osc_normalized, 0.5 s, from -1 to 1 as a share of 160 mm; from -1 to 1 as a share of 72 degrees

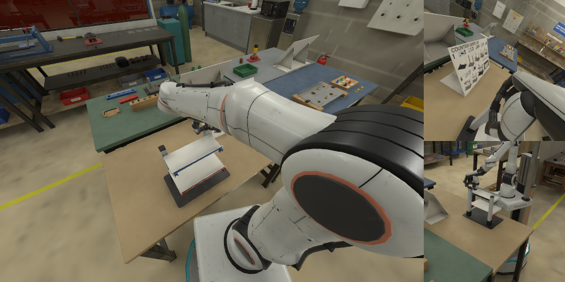R 510 66 260, 13 3 -99, 38 -93 3, 8, tips 25 46 154, 26 86 153, 9 64 89, -14 61 79, -31 60 72. Base. Head -11 49. Camera 16 141 756, 64 -13 -76, -20 -98 0

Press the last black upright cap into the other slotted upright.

[0.002, -0.011, 0.029, 0.000, 0.001, -0.001, 1.00, 0.000, 0.000, 0.000, -0.003, -0.008, -0.006, 0.000, 0.000, 0.000, 0.000, 0.000, 0.000, 0.000, 0.000, 0.000, 0.000, 0.000, 0.000, 0.000, 0.000]
